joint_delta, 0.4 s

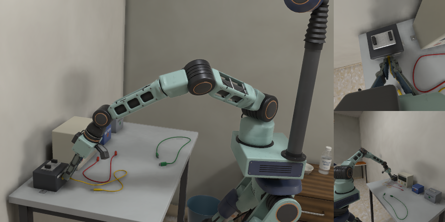R joints -40 63 -44 77 45 29 3, 742 122 56, 48 -11 -87, -25 -97 -1, 8. Torso joints 345. Base. Camera 450 1368 727, -4 -95 -31, -100 2 6

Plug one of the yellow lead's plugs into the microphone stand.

R500503498495497504503511 B500500500
